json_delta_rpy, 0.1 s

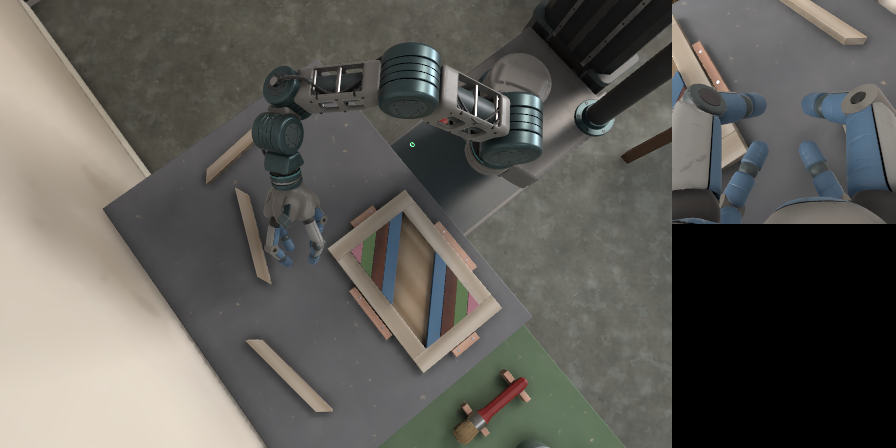R 667 -1 939, 36 64 -68, 29 -77 -58, 53, tips 0 -36 157, 36 0 158, 0 36 157, -37 0 157. Base. Camera 682 138 1878, -11 -14 -98, -79 61 0

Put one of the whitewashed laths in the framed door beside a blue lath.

{"arm": {"position": {"x": 12.8, "y": -19.2, "z": -1.6}, "rotation": {"roll": -0.7, "pitch": -0.9, "yaw": 0.8}}}
